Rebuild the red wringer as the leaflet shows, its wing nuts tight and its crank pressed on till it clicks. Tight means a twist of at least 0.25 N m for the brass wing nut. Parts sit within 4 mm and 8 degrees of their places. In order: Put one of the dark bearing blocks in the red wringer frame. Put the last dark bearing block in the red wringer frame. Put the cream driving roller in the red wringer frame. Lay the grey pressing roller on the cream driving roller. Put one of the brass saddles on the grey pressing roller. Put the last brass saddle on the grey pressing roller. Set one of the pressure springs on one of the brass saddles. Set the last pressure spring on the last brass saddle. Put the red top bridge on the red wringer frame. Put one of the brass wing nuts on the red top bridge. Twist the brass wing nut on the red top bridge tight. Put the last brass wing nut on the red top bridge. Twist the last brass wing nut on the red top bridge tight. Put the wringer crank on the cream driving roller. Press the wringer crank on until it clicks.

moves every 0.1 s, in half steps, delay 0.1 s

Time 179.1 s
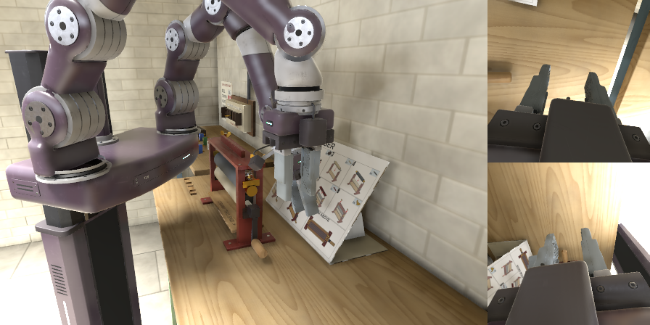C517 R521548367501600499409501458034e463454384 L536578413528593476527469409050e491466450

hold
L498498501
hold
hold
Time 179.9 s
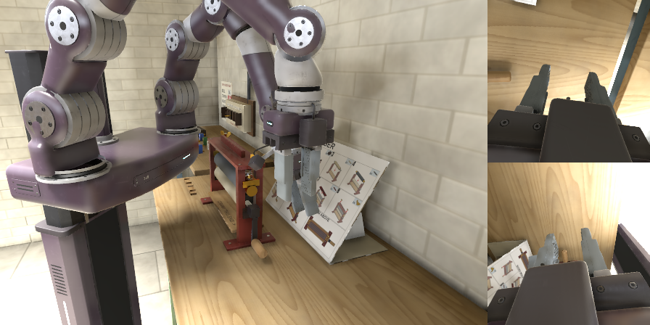C517 R521548367501600499409501458034e463454384 L536578412528593476527469409050e491465450

hold
hold
hold
hold
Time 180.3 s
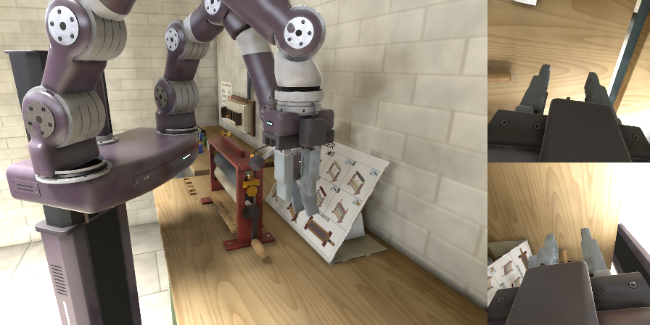C517 R521548367501600499409501458034e463454384 L536578412528593476527469409050e491465450

done
